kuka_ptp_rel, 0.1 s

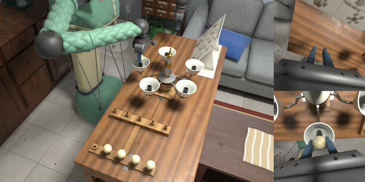R joints 98 60 -107 134 -95 79 54, 559 -234 207, 2 1 -100, 33 -94 0, 41. L joints 95 59 -105 129 -95 80 -90, 592 235 192, 0 0 -100, 34 -94 0, 23. Torso joints 727. Camera 1131 -1228 1101, -36 60 -72, 85 52 1

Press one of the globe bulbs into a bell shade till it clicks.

R: PTP_REL {A1 -0.24, A2 -0.05, A3 -0.09, A4 -0.04, A5 -0.29, A6 -0.14, A7 0.05}
R: GRIP(30.9)
